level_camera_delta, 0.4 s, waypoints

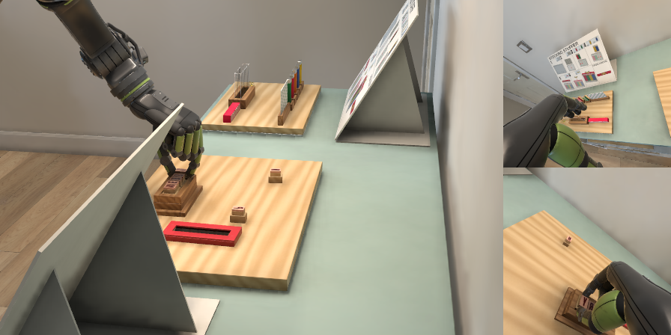R -117 465 1298, 4 100 0, 98 -4 -22, 7, tips 15 32 124, 16 62 126, 6 45 63, -10 43 56, -22 42 51. L -179 218 1638, 0 100 0, -93 0 -36, 96, tips 15 12 123, 21 -106 124, 4 -106 125, -13 -107 122, -28 -104 102. Base. Camera 530, 0 34 94, 100 0 0

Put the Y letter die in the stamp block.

R500494499499501500541t500469500i499525500m500498507r500497505l501498505 L500500500 B500500500
